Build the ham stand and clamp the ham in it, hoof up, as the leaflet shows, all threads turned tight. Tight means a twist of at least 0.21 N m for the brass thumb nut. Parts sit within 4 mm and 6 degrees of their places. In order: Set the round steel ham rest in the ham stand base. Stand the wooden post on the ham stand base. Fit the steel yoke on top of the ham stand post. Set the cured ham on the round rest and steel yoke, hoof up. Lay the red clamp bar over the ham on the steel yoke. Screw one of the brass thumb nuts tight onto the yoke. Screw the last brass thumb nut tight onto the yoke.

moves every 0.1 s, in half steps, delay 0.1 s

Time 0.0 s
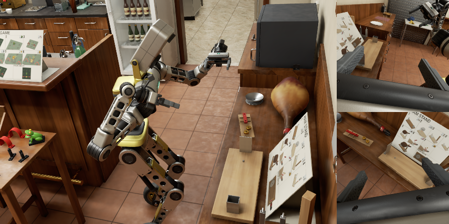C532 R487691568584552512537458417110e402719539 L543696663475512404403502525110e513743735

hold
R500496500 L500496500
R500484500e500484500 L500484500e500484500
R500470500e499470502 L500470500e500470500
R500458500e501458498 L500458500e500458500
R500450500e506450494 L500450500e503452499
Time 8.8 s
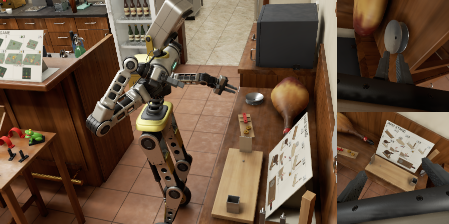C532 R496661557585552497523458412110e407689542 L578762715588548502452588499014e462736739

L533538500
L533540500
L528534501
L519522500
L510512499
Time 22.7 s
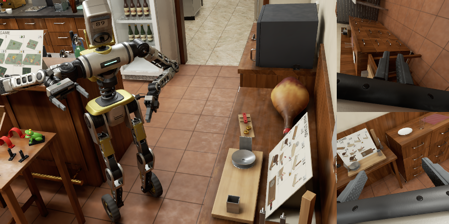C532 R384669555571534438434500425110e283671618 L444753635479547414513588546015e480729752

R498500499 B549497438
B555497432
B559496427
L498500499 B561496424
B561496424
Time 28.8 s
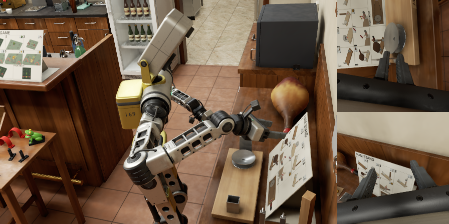C532 R576674481585543530534498406068e462673448 L539753589556547432471588537015e469729687

R532568423489472517500
R526578429489474517500
R521586436489476517500
R516592441490476515500
R515594446490478515500
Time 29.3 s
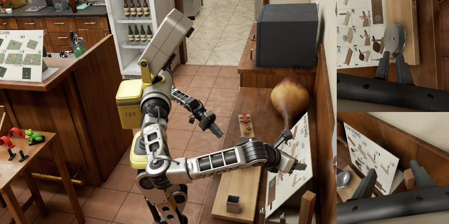C532 R584693461567559545557498418068e478679449 L539753589556547432471588537015e469729687

R519598458492482514500
R523598472494486510500
R522588488496492507500
R520574498495496504500
R517550503
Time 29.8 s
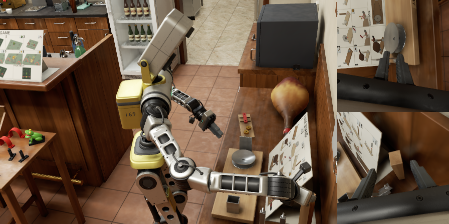C532 R589719452552568551570500429068e495687454 L539753589556548432470588537015e469729687

R511530505
R503514502
hold
hold
hold
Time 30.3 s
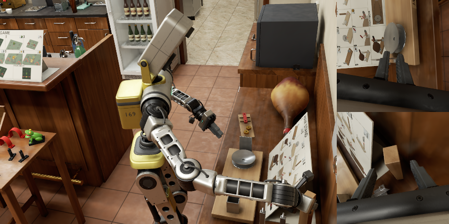C532 R592727453551569550570500429068e498690455 L539753589556547432471588537015e469729687

hold
R508506505
R516516512
R523528519501500503500
R527536524
R531540529500502500500
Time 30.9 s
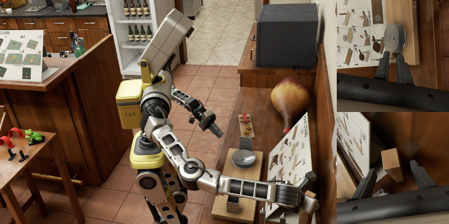C532 R595731456551570551570501429068e501691457 L539753589556547432471588537015e469729687

R530540528
R524532522
R517522515
R507510507
hold
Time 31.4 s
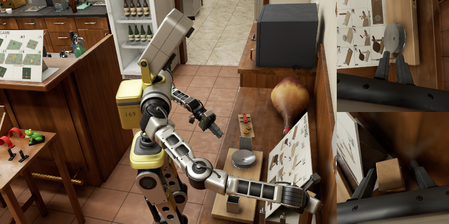C532 R601739462551570550570500428068e506695462 L539753589556547432471588537015e469729687

R500500500
R500500500500500500460
R502500501500500500460
R500500500500500500460
R500500500500500500490
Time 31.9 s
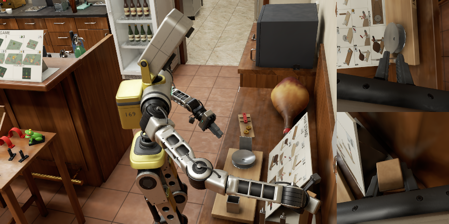C532 R602740462551570550570500428032e507695462 L539753589556547432471588537015e469729687

R500500500500500500490
R500500500500500500490
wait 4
R500488500
R500472500
R500444500
R500422500
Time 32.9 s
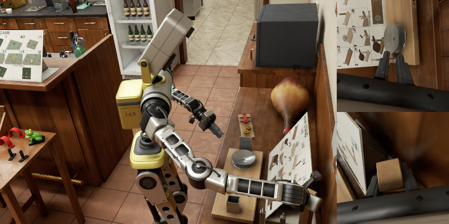C532 R602736462551570550570501428032e506694461 L539753589556548432471588537015e469729687

R500402500
R499394502e498456492
R494390501e500456493
R487390501501498498500e497458493
R473396505
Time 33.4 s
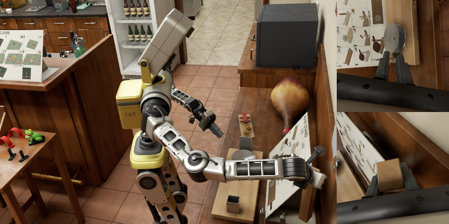C532 R601709462551570550570500428032e506684459 L539753589556547432471588537015e469729687

R459404505
R447416505
R446434507
R458456507
R473476505
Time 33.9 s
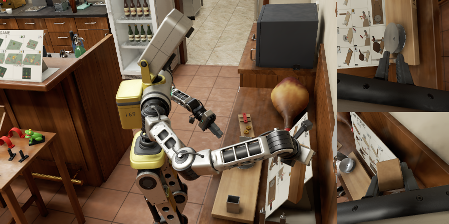C532 R589687464551570550570500429032e498677454 L539753589556547432471588537015e469729687

R487488501
hold
hold
hold
B496500497
B485500489
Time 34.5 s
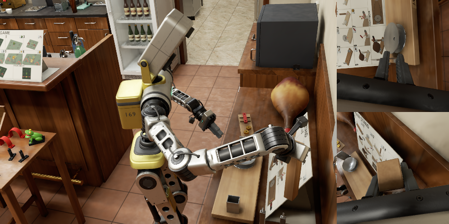C532 R586684464551569551570500429032e495676453 L539753589556547432471588537015e469729687

B469501479
R489496498 B455501470
R489494498 B446501464
B444502462
B449502464
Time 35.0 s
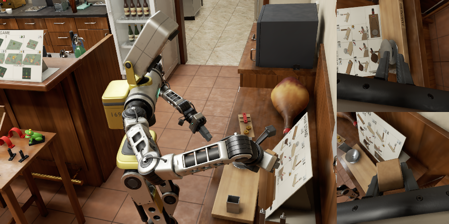C532 R558685454555569546564500423032e466676451 L521753583550548428474588540015e461729687

B458501471
B472501480
B488501491
R508502503
hold
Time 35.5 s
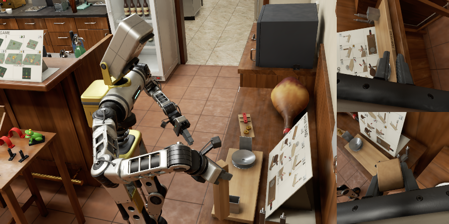C532 R525684447560569541556500417032e434676453 L502753579544547423478588542015e451729688

hold
hold
hold
hold
R498494511500504500500
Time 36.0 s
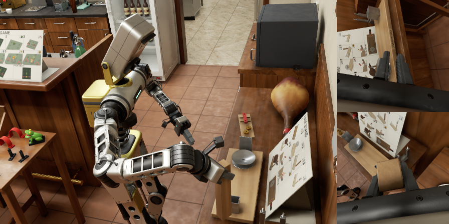C532 R527684448559569541556500417032e435676453 L503753579544547423478588542015e452729688

R495488523500508500500
R490478543500516500500
R487470563500524500500
R490472576500530500500
R496482582500534500500
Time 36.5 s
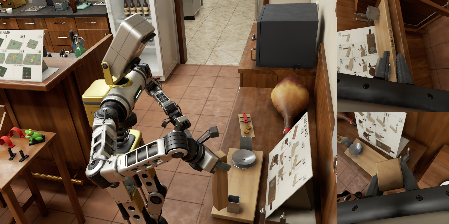C532 R526680456564570533546500411032e428676452 L503753579543548423478588542015e452729688

R505500579502538501500
R514516572502538501500
R526534564500536500500
R538552557500536500500
R546568550502536501500
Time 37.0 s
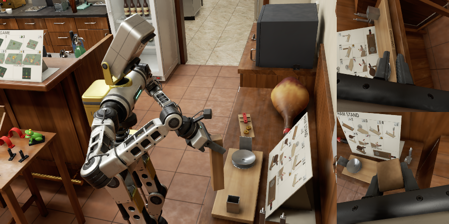C532 R528682476571570510514499401032e427676452 L503753579544547424478588542015e452729688

R551578544502536501500
R551582539502536501500
R548582537500536500500e574524521
R533580526500532500500e558524520
R518572513500524500500
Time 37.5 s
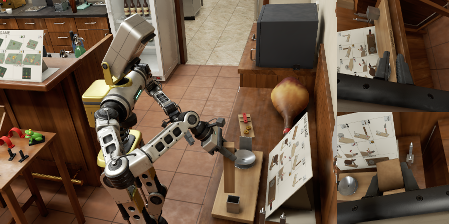C532 R541703489570570486481500402032e445682456 L503753579544548424478588542015e452729688

R505556503500514500500
R500534500
R499514502
R499504502
hold
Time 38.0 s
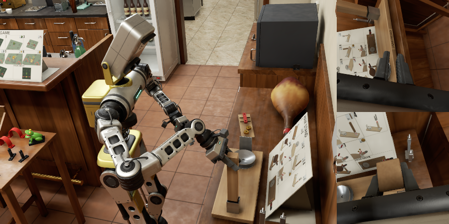C532 R543716491568570478469500405032e449687458 L503753579543547423478588542015e452729688

hold
hold
hold
R501496498
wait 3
R499500502
R501502503500502500500
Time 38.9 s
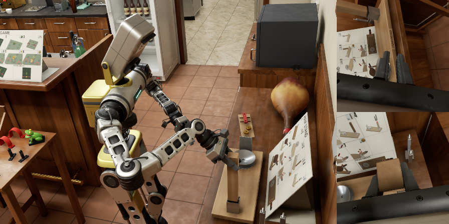C532 R543716490568570478469500405032e450687458 L503753579543547423478588542015e452729688

R501506503
R500508500
R500508500
R500508500
R499508502
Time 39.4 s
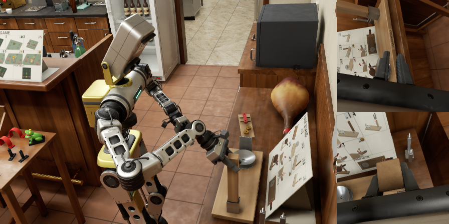C532 R544718491568570477469500405032e450687458 L503753579543547423478588542015e452729688

R499508502
R499508502
R500508500
hold
R500500500503500499500
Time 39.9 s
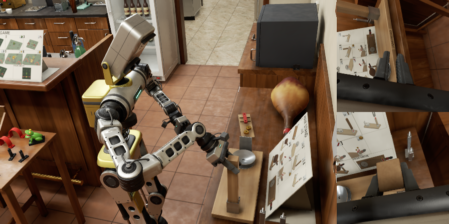C532 R543720491568570477469499405032e450688459 L503753579543547423478588542015e452729688

hold
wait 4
R500498504
hold
hold
hold
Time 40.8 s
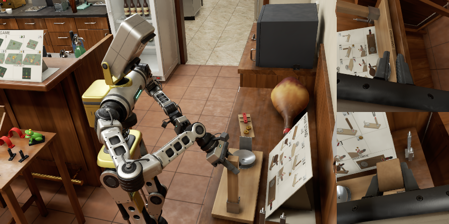C532 R543720491568570477469499405032e450688459 L503753579543547423478588542015e452729688

R499508502
R499520502
R499536502
R501546503
R501542503
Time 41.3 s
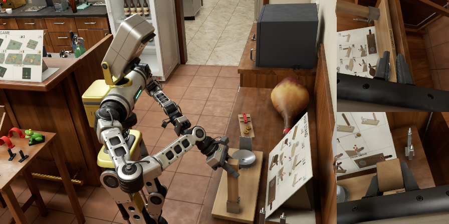C532 R543726491568570477469500405032e449690459 L503753579544547423478588542015e452729688

R501534503
R501522503
R499514502
R501506503
hold
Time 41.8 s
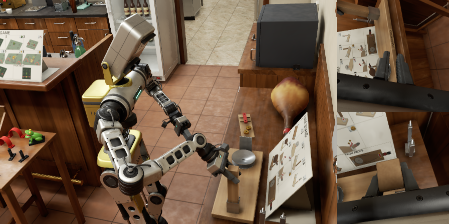C532 R543733491568570477469499405032e449693459 L503753579544547423478588542015e452729688

hold
R500500500500500500500
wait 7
R500500500500500500524
hold
hold
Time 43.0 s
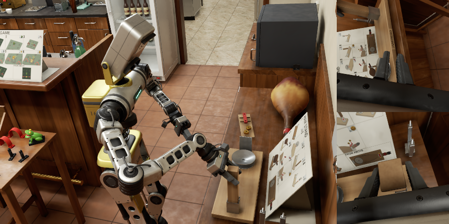C532 R543733491568570477469499405056e449693459 L503753579544547423478588542015e452729688

hold
R499498502
R493496503
R487488506503500499500
R473474509
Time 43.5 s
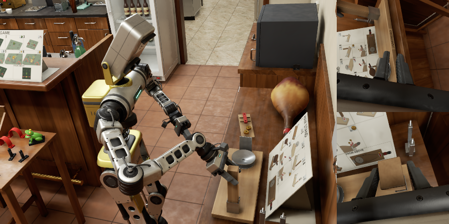C532 R542732491568570477469499405056e449693459 L503753579543547423478588542015e452729688

R461460513
R457454516
R460458515
R470470510
R482482505
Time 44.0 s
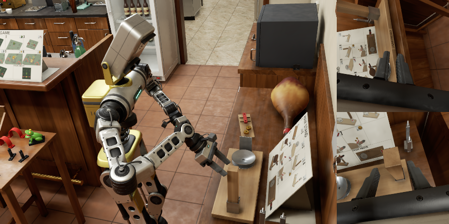C532 R532721495568570478469500405056e444689456 L503753579543547423478588542015e452729688

R492492502
hold
hold
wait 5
R493494503
R485484505
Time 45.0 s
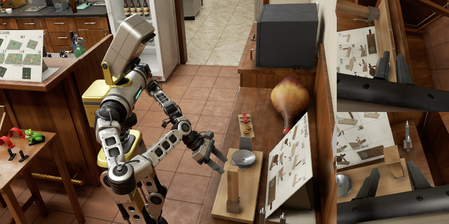C532 R531720495568570478469500405056e443688456 L503753579543547423478588542015e452729688

R474462507
R469442509
R471422508
R475410506
R478402505e508460498
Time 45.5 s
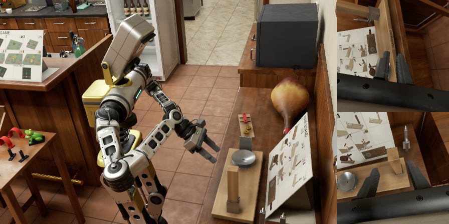C532 R524705497568570478469500405056e441684455 L503753579544547423478588542015e452729688

R479402503e513456501
R482412503
R485426502
R489450503
R494468501
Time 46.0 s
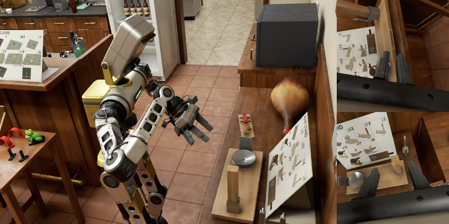C532 R518682498568570478469501405056e444675455 L503753579544547423478588542015e452729688

R498486499
hold
hold
B503500505
R500500500 B512500518
B523501536
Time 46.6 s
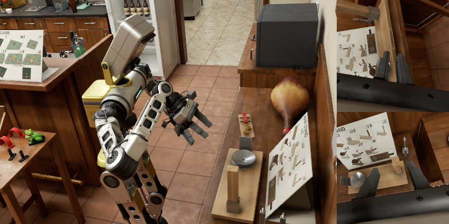C532 R518679498568570478469500405056e446673456 L503753579544547424477588542015e451729688

R506502501 L504502500 B533502551
R507502504 L503502502 B539502560
B540502561
B535502554
B526501541
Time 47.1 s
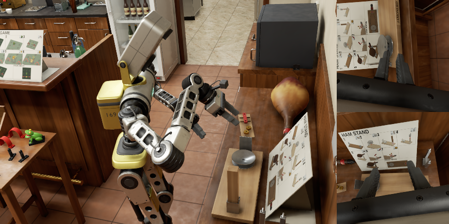C532 R550679516571570491487500401056e487673461 L519753593557547433470588537015e449728690

R496498500 B514500523
R495498497 L497498498
R493498496
hold
hold
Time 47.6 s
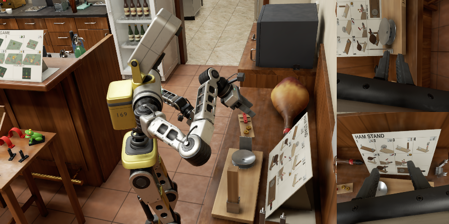C532 R562679525571570497495500400056e503673465 L526753599562548438467588534015e447729691

hold
hold
hold
R505498489500496500540
R511494474500492500540
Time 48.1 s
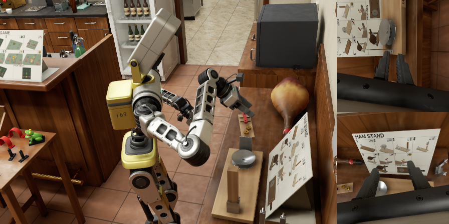C532 R562679525572570497496500400056e503673465 L525753599562547438467588534015e447729691

R519490451500486500540
R525488430500478500518
R528492414499470502500
R528498402499464502500
R526510398500462500500
